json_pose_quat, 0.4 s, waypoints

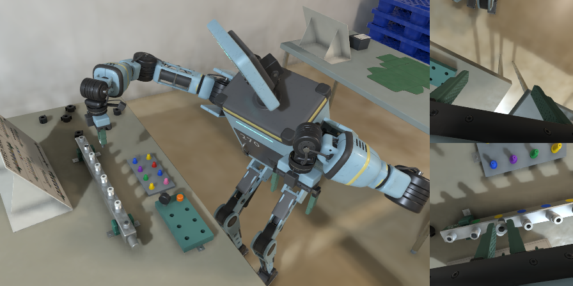R 558 -404 162, -1 1 -100, 27 96 1, 20. L 382 290 257, 0 1 -100, 0 100 1, 110. Base. Camera 1110 589 994, -62 -51 -60, -68 73 8
{"right": {"position": [0.558, -0.404, 0.162], "rotation": [0.008, -0.135, -0.991, -0.006], "gripper": 0.020}, "left": {"position": [0.382, 0.290, 0.257], "rotation": [0.001, 0.000, -1.000, -0.003], "gripper": 0.110}, "base": [0.000, 0.000, 0.000]}

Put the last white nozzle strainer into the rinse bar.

{"right": {"position": [0.576, -0.487, 0.147], "rotation": [0.005, -0.140, -0.990, 0.000], "gripper": 0.016}, "left": {"rotation": [0.001, 0.000, -1.000, 0.001]}}
